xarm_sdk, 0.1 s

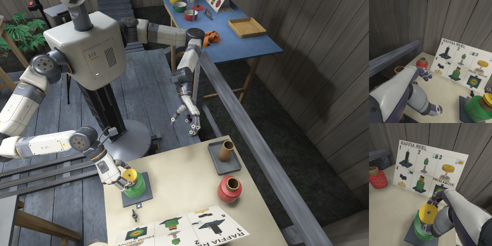R 591 -273 163, 25 41 -88, 85 -53 0, 49, tips 15 13 124, 24 77 125, 6 78 125, -10 43 56, -22 42 51. L 625 -1 229, 8 -72 -69, -99 -11 0, 76, tips 15 -1 124, 23 -92 125, 6 -92 125, -10 -40 66, -22 -39 59. Camera 925 -374 906, -37 48 -80, 76 65 4
right.set_servo_cartesian([591.4, -272.8, 162.5, -179.9, -28.5, 58.2])
right.set_gripper_position(432)
right.move_thumb(14.7, 13.5, 124.3)
right.move_index(24.4, 76.9, 125.2)
right.move_middle(6.0, 77.7, 125.2)
right.move_ring(-9.7, 42.7, 55.9)
right.move_little(-21.7, 41.7, 51.1)
left.set_servo_cartesian([625.2, -0.9, 229.2, 179.8, -46.2, -83.4])
left.set_gripper_position(676)
left.move_thumb(15.3, -0.9, 124.4)
left.move_index(23.4, -92.3, 125.4)
left.move_middle(6.2, -92.4, 125.4)
left.move_ring(-9.9, -40.3, 66.2)
left.move_little(-21.5, -38.8, 59.5)

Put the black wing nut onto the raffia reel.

right.set_servo_cartesian([591.4, -272.8, 156.5, -179.9, -28.5, 58.2])
right.set_gripper_position(302)
right.move_thumb(16.2, 32.5, 121.3)
right.move_index(23.6, 68.9, 124.2)
right.move_middle(5.5, 67.8, 122.4)
right.move_ring(-9.8, 43.0, 55.7)
right.move_little(-21.4, 41.7, 51.3)
left.move_index(23.2, -91.8, 125.3)
left.move_middle(6.2, -92.6, 125.5)
left.move_ring(-9.9, -40.0, 65.5)
left.move_little(-21.0, -38.8, 59.6)
